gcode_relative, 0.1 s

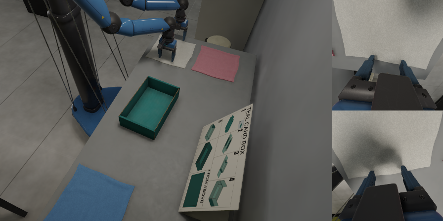R 421 135 37, 0 0 -100, 100 -1 0, 72. L 425 362 38, 0 0 -100, -100 1 0, 71. Base. Camera 722 -900 934, -15 58 -80, 94 33 6

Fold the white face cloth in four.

T1 G91 G1 X0.1 Y0.6 Z-0.1
T2 G91 G1 X-0.9 Y0.0 Z0.1
